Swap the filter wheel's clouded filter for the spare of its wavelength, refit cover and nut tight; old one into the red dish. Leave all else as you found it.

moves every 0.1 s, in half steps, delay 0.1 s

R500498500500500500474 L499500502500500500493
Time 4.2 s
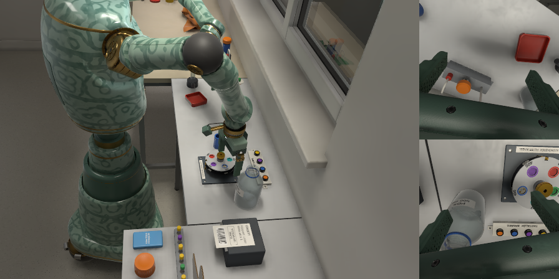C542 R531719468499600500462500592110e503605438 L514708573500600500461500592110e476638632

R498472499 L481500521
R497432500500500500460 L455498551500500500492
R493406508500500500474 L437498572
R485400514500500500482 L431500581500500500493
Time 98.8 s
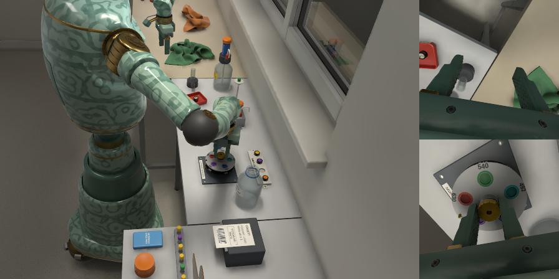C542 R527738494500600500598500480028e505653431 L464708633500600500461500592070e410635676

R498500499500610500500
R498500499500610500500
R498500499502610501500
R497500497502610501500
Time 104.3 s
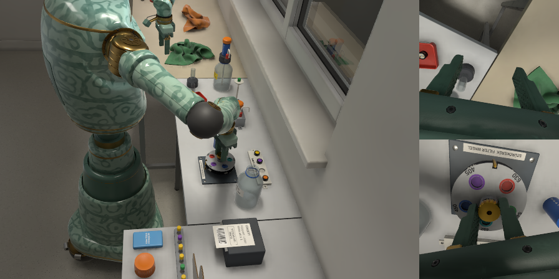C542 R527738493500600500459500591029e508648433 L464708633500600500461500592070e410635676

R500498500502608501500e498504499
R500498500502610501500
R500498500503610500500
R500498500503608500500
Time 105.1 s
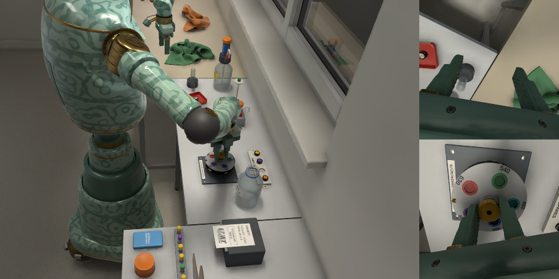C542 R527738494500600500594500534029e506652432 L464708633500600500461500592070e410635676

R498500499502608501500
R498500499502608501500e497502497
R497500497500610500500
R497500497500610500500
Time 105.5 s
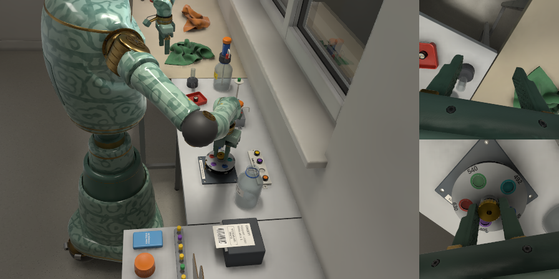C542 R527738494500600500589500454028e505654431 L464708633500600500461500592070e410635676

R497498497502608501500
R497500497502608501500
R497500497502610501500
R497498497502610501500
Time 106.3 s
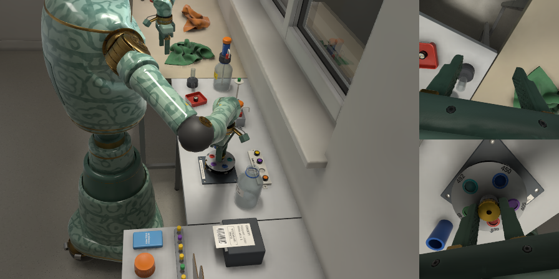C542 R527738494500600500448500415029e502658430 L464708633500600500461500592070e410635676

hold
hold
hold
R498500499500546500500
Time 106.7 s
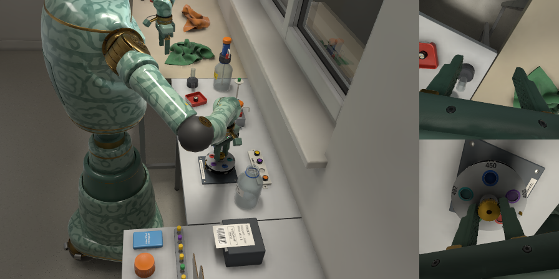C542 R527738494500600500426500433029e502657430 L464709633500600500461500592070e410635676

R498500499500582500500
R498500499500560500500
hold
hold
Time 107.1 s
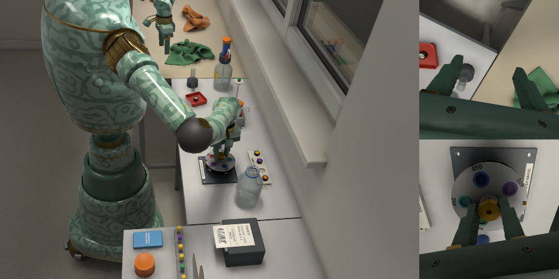C542 R527738494500600500406500465029e502659430 L464708633500600500461500592070e410635676

hold
R498500499500502500515
hold
hold
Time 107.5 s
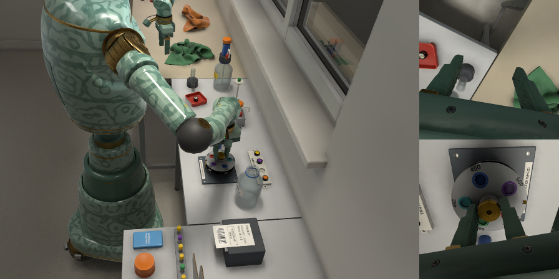C542 R527738493500600500406500466043e502659430 L464708633500600500461500592070e410635676

R500498500500502500500
R500478500500498500503
R500446500500492500500
R498420490500480500508
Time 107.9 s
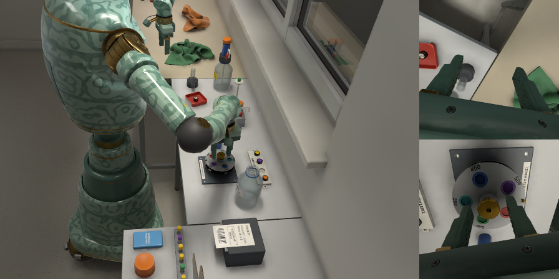C542 R527735493500600500406500465047e502658430 L464708633500600500461500592070e410635676

R497406476500468500500
R497414452500460500508
R494434425499456502500
R494458407500456500507
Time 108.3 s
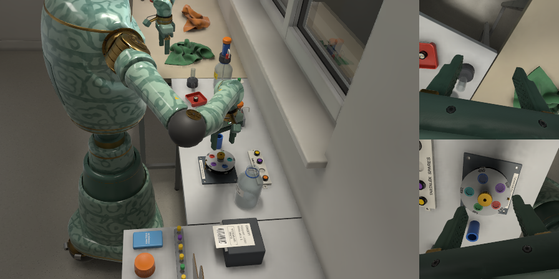C542 R527718488501600500415501447063e497648423 L464708633500600500461500592070e410635676

R495480397500458500500
R495494391499458502500
R495500391497458500500
R496500417498468499500
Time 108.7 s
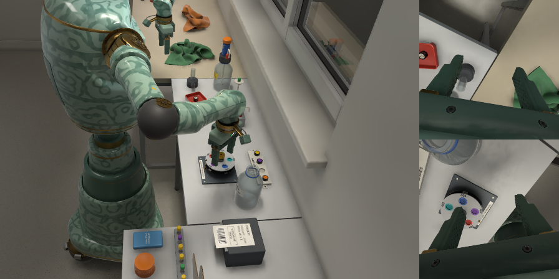C542 R525713463500600500440500420070e481634414 L464708633500600500461500592070e410635676

R497498460500484500500
hold
hold
hold
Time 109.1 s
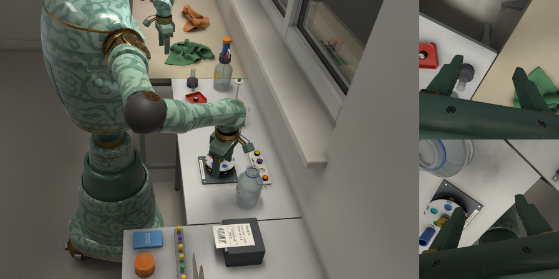C542 R525713455500600500449500414070e474629412 L464708633500600500461500592070e410635676

hold
hold
R500500500
hold
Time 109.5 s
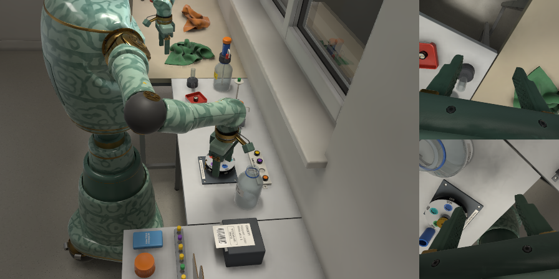C542 R525713455500600500449500414070e474629412 L464708633500600500461500592070e410635676

hold
hold
hold
hold
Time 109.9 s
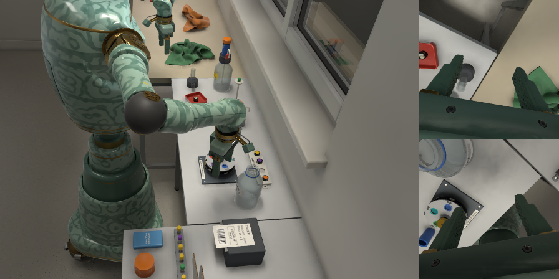C542 R525713455500600500449500414070e474629412 L464708633500600500461500592070e410635676

done
